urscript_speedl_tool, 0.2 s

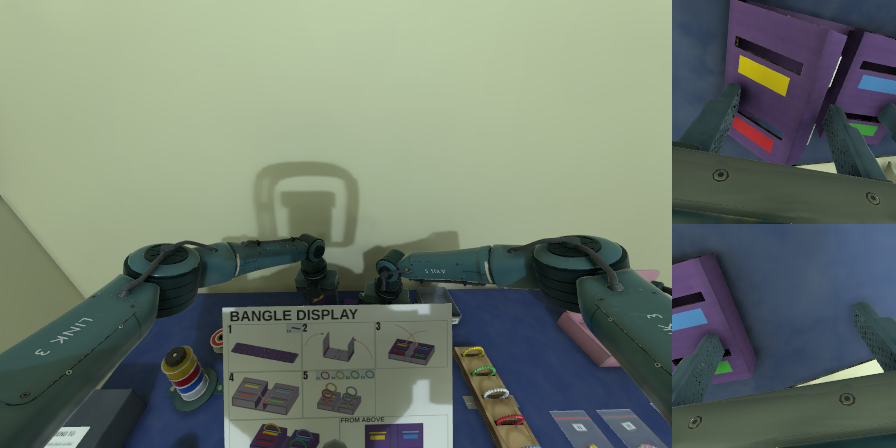R 127 562 409, -3 100 1, 97 3 -22, 109. L -40 543 446, 12 99 -3, 97 -13 -21, 70. Base. Camera 603, 0 51 86, 100 0 0

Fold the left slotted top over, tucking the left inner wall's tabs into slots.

speedl(in_tool([0.000, 0.000, 0.000, 0.00, 0.00, 0.00]), a=5) # right
rq_move(0) # right
speedl(in_tool([-0.001, 0.025, 0.047, 0.19, -0.01, -0.01]), a=5) # left
rq_move(107) # left
set_base([0.000, 0.000, 0.00])
